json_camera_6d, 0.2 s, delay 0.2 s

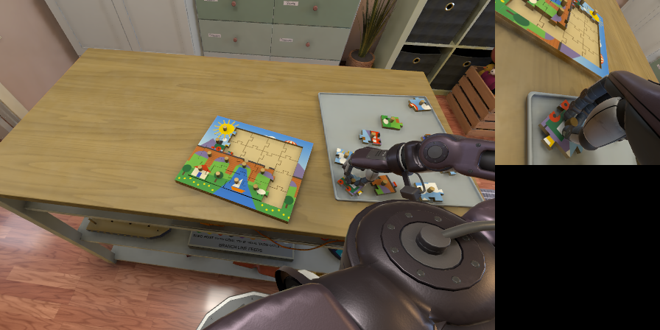R 256 37 589, 0 58 82, -76 -53 37, 5, tips 13 29 104, 20 46 106, 5 46 105, -8 34 54, -18 33 48. Base. Head -34 55. Camera 530, 0 -57 -82
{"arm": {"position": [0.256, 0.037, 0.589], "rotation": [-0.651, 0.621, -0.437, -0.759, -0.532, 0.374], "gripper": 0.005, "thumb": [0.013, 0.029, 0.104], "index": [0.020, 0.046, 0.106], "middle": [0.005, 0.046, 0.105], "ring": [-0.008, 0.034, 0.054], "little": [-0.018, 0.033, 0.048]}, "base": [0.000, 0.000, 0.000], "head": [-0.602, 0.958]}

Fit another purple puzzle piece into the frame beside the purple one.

{"arm": {"position": [0.257, 0.020, 0.565], "rotation": [-0.651, 0.621, -0.437, -0.759, -0.532, 0.374], "gripper": 0.000, "thumb": [0.013, 0.033, 0.103], "index": [0.019, 0.041, 0.105], "middle": [0.005, 0.045, 0.105], "ring": [-0.008, 0.034, 0.052], "little": [-0.017, 0.033, 0.046]}, "base": [0.000, 0.000, 0.000], "head": [-0.601, 0.958]}
